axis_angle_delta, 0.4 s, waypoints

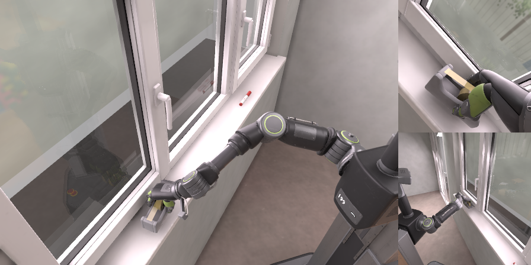R 683 -228 71, 10 -8 -99, 79 -60 13, 53, tips 16 15 114, 24 85 113, 6 84 114, -12 84 111, -28 81 98. Camera 711 351 952, -20 -70 -68, -96 28 1

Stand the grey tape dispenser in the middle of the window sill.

position: -11.2 -11.5 1.4; rotation: 0.12 -0.04 -0.99 2.4; gripper: 3.8; thumb: 0.2 3.6 -1.1; index: 0.0 -1.4 0.0; middle: 0.0 -0.9 -0.1; ring: 0.0 -0.5 0.0; little: 0.0 0.1 0.0
